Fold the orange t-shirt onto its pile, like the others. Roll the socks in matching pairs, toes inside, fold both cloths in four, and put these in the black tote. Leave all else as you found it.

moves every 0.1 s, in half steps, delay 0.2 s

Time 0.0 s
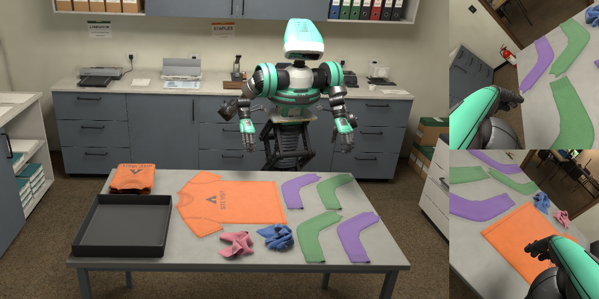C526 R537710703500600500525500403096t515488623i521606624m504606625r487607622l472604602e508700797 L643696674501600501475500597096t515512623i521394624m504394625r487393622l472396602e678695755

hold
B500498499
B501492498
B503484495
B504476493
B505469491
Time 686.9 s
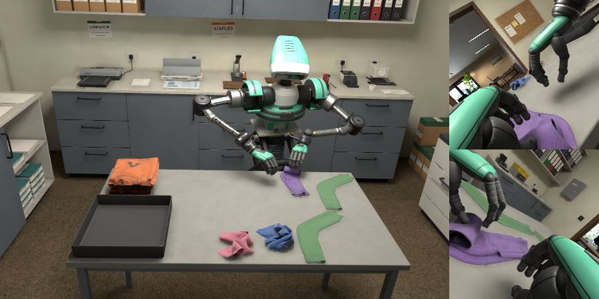C526 R564737681531593479577462449020t515529624i521565625m504565625r487565622l472568610e471677756 L595738697477584450535555576026t515473624i521432625m504432625r487433622l472430609e695707772

L504502507479500508500t500497500i500504500m500505500r500502500e503526528
L503502505495500503500t500498500i500503500m500502500r500504500l501504500e502504508
L501502502511500495500t499506502i500498501m500501500r500501500l501501500
L497498499520500490500t500502501i500501500m500501500r500503500l500503500
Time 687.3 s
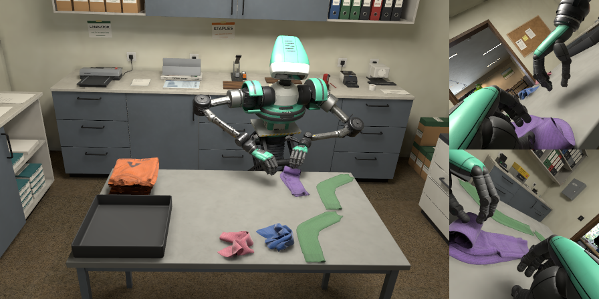C526 R564737681531593479577462449020t515529624i521565625m504565625r487565622l472568610e471677756 L596738699472575440532566568013t516464622i521438624m504435625r487437622l472434609e696712777

L497500499523500488500t500495498i500504499m500503499r500504500l500504500
L499500498524500490500t499500500i500501500m499500500r500501500l500501500
L500500500526500489500t500495499i500502500m500501500r500502500l500502500
L500498500526500489500t500502502i500499501m500501501r500498500l500498500
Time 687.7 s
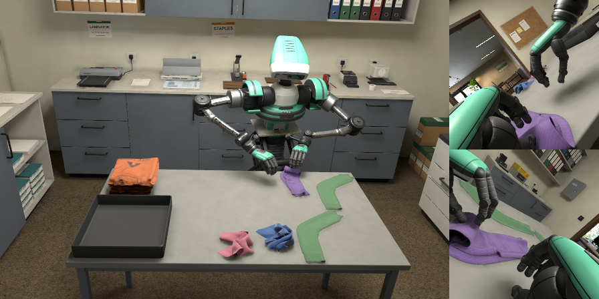C526 R564737681531593479577462449020t515529624i521565625m504565625r487565622l472568610e471677756 L596739699478585452536553577012t515466623i521440625m504438625r487441622l472439609e696705771

L499498498527500486500t500499500i500501500m500501500r500502500l500502500
L498500497527500486500t501494498i500505498m500503499r500503500l500503500
L498500497528500488500t500501500i500501500m500501500r500498500l500499500e484462466
L499500498528500488500i500499500l500497500
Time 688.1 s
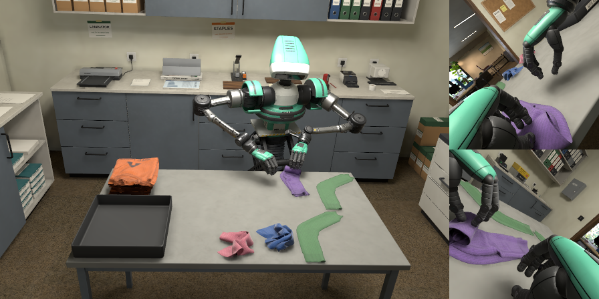C526 R564737681531593479577462449020t515529624i521565625m504565625r487565622l472568610e471677756 L596739699486594469540534585011t515465624i521440625m504438625r487441622l472439609e693698764

L499500498529500487500i500497501
L499502498529500487500
L498500497528500488500t500501500l500499500
L498500497528500488500t500501500
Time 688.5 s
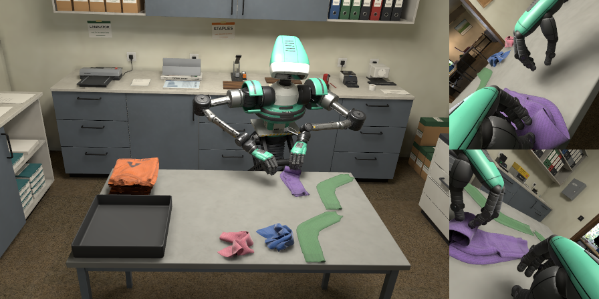C526 R564737681531593479577462449020t515529624i521565625m504565625r487565622l472568610e471677756 L596740700495599489542512590012t515466624i521440625m504439625r487439622l472437609e688692757

L499502498528500488500t500502500i500498500m500499500r501499500l500498500
L499504498527500486500
L499506498527500486500t500503500i500497500m500497500r500498500l500498500
L499506498526500489500m500498500
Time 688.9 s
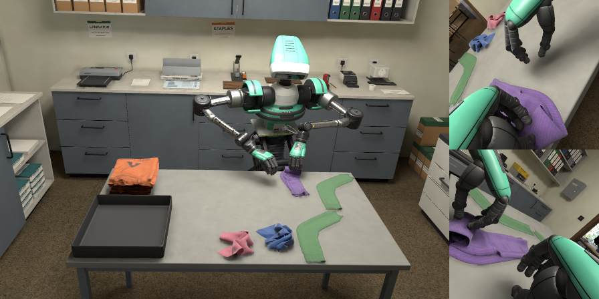C526 R564737681531593479578462449020t515529624i521565625m504565625r487565622l472568610e471677756 L596741700504599510542489590014t515468624i521438625m504439625r488438622l472436609e682688752

L499506498524500490500t500503500i500497500m500497500r500497500l500498500
L499506498522500489500i500498500
L499506498520500490500t500503500i500497500m500497500r500497500l500497500
L499508498518500491500e473492486
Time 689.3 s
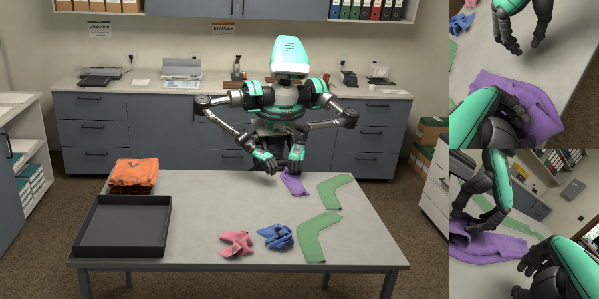C526 R564737681531593479577462449020t515529624i521565625m504565625r487565622l472568610e471677756 L597742700513595528540469586020t515471624i521436625m504436625r488435622l472433610e674687747

L500508500515500493500i500498500m500498500
L500506500510500496500
Li500498500
L501502502i500497501
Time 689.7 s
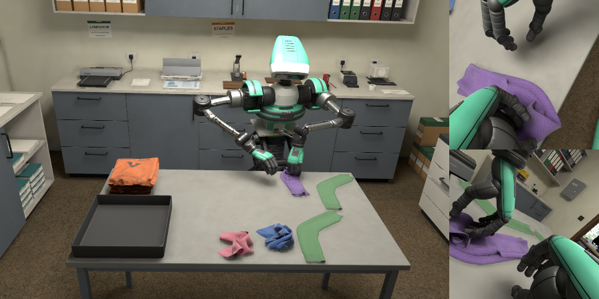C526 R564737681531593479577462449020t515529624i521565625m504565625r487565622l472568610e471677756 L596743700518590540538456581024t515473624i521434625m504434625r487433622l472431609e670686745

hold
hold
hold
L506502510497500499500i500497501m500498501r500499500l500499500
L509502518496500500500t500501500m500497501
